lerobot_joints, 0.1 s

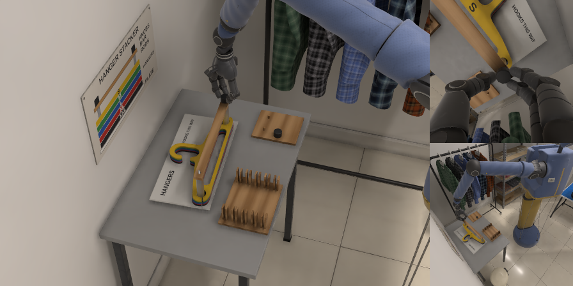R joints -28 107 -81 79 22 26 -160, 36 -1064 950, 0 0 -100, -12 -99 0, 23, tips 0 -21 176, 15 26 178, -15 23 178. Torso joints 925. Base. Camera 1211 302 2504, -45 -55 -71, -75 66 -3
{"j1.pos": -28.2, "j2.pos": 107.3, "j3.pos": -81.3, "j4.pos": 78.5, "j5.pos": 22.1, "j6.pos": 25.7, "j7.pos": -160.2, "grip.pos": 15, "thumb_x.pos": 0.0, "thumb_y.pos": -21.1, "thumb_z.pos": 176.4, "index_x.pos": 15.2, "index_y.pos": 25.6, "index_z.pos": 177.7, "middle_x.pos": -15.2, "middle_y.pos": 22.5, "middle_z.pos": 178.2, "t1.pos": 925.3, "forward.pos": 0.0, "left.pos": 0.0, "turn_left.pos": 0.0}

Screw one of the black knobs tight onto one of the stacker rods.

{"j1.pos": -22.8, "j2.pos": 107.2, "j3.pos": -83.8, "j4.pos": 78.7, "j5.pos": 18.8, "j6.pos": 26.5, "j7.pos": -139.5, "grip.pos": 4, "thumb_x.pos": 0.0, "thumb_y.pos": -3.6, "thumb_z.pos": 168.8, "index_x.pos": 15.2, "index_y.pos": 10.8, "index_z.pos": 173.7, "middle_x.pos": -15.2, "middle_y.pos": 4.4, "middle_z.pos": 172.3, "t1.pos": 925.3, "forward.pos": 0.0, "left.pos": 0.0, "turn_left.pos": 0.0}
